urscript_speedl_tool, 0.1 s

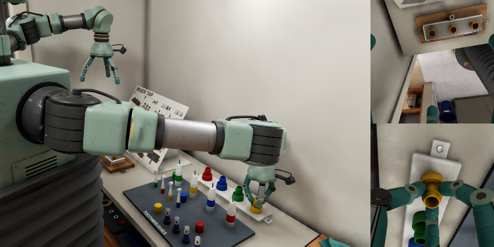R 274 545 807, 1 100 0, -93 1 -36, 20, tips 0 -18 146, 15 8 146, -16 9 146. L -332 255 1212, 0 100 0, 85 0 -52, 142, tips 0 82 147, 71 -41 147, -71 -41 147. Base. Camera 593, 2 34 94, 100 -7 0

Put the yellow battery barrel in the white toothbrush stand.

speedl(in_tool([0.002, 0.004, -0.010, 0.00, 0.00, 0.00]), a=5) # right
rq_move(211) # right
set_thumb([0.000, -0.014, 0.001]) # right
set_index([0.014, 0.007, 0.001]) # right
set_middle([-0.014, 0.007, 0.001]) # right
speedl(in_tool([0.000, 0.000, 0.000, 0.00, 0.00, 0.00]), a=5) # left
rq_move(0) # left
set_thumb([0.000, 0.000, 0.000]) # left
set_index([0.000, 0.000, 0.000]) # left
set_middle([0.000, 0.000, 0.000]) # left
set_base([0.000, 0.000, 0.00])
